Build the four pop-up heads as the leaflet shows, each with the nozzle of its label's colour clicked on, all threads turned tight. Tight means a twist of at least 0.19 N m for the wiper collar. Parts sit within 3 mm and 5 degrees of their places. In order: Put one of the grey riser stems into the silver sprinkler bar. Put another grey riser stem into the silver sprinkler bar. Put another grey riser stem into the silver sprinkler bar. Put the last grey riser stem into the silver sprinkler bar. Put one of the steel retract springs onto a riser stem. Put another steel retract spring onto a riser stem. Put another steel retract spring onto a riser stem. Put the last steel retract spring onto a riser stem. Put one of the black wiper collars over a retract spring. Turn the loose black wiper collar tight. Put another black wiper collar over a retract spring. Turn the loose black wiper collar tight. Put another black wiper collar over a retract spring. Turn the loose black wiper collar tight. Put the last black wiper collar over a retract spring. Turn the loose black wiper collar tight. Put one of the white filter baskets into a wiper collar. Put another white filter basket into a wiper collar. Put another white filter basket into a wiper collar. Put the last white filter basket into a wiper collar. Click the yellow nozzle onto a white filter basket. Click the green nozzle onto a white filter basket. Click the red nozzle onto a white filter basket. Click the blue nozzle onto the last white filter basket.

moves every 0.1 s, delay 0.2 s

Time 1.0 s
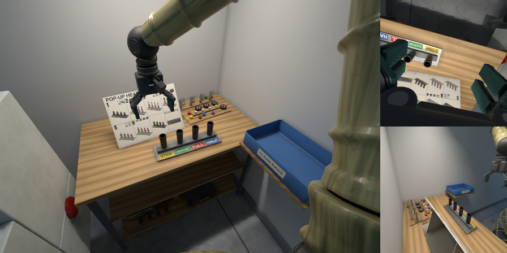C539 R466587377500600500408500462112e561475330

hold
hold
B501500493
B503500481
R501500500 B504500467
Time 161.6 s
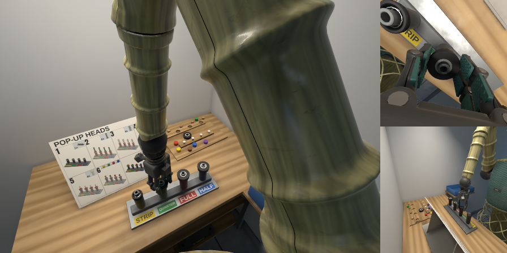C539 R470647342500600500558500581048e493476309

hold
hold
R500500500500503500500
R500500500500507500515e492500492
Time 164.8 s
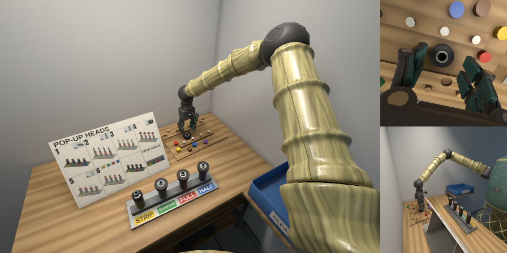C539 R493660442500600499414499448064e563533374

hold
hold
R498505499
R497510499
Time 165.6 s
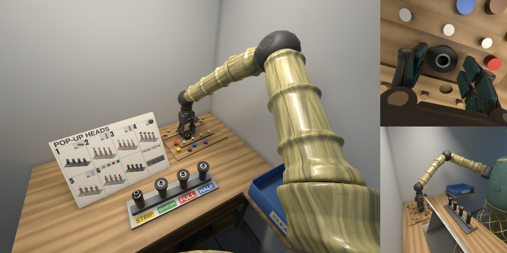C539 R493667442500600500416500446064e561537376

hold
R499499499500500500500
hold
R500498500
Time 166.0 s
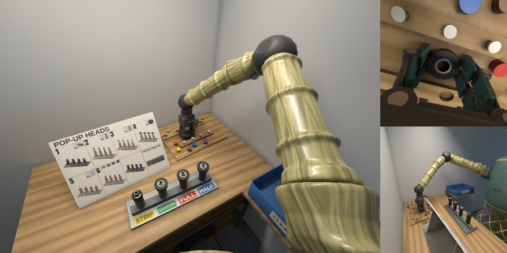C539 R493672442500600500416500446056e560539377

R500487500
R499474499500498500500
R497457495500489500500e514478490
R495445488500478500500e521473486
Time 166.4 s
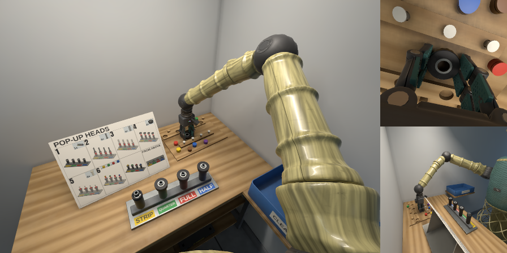C539 R493671442500600500416500446049e561538376

R491446472500469500500e522471484
R485455457499464500500e521474484
R480470445499459499500e517480487
R478483438499455499500e513486490
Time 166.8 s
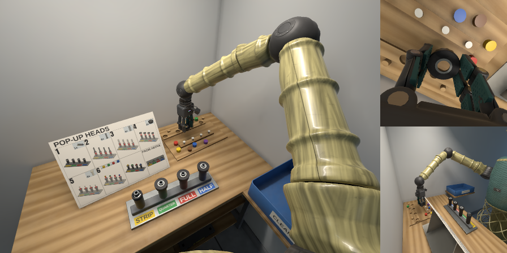C539 R491649436500600501435500424049e568527371

R477491435499453500500e509491493
R477494434498451500500e506495496
R477494434498449500500e503497498
R477495434499449500500e500499499
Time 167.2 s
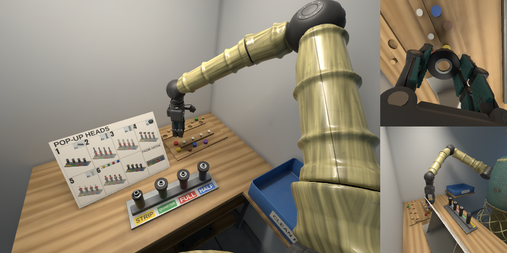C539 R482640411500600501495501400049e574519366

R477495434499449500500e496499500
R477495434499449500500e492500502
R476494434499449500500e487499503
R477495434498451500500e482499503
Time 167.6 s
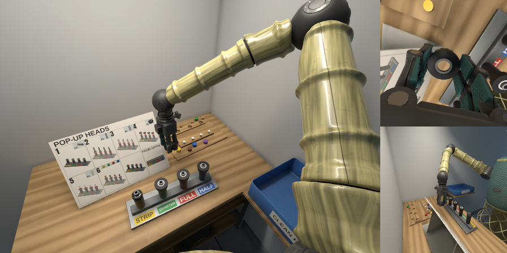C539 R473637383500600501565501424049e574517365

R477494434498454500500e477498503
R477494434499457500500e473498503
R478495438499462501500
R480497445499468501500
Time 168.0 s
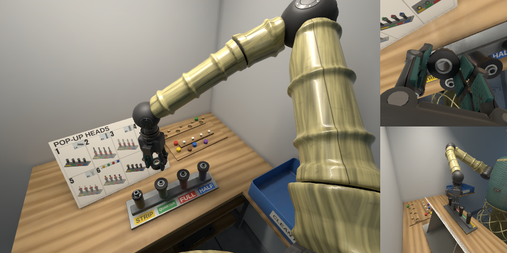C539 R464635358500600501598500479049e566516366

R484501455498476500500
R488505465498482500500e474504504
R493510480499489500500e483509506
R497512492500494500500e490508505
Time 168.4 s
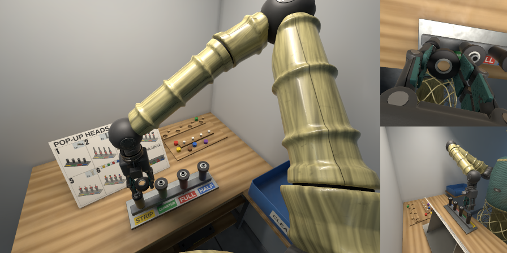C539 R455633332500600501594500535049e552513366

R500509497e496505503
Re499501501
hold
hold
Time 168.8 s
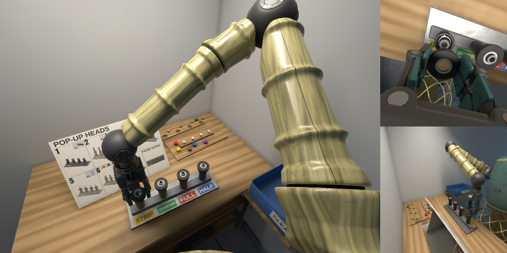C539 R453637326500600500589500545049e547516367

R495500506
R491501511
R489503511
R490505510
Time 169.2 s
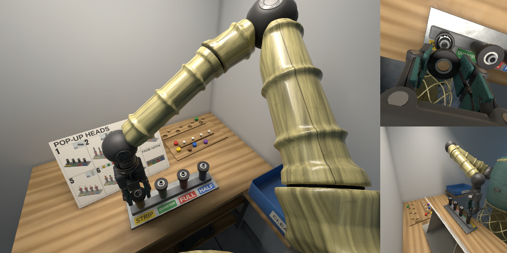C539 R453637327500600500589500545049e546517368

R494506506
R497507503
R499508501
R500508500
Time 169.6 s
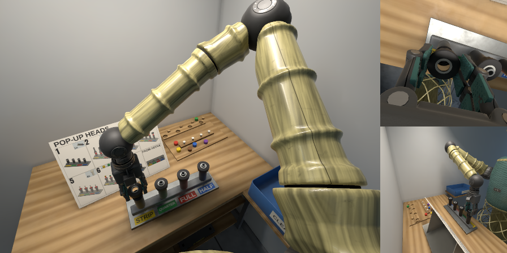C539 R449639331500600500589500545049e544518369

R500507500
R500507500
R500506499
R500504499
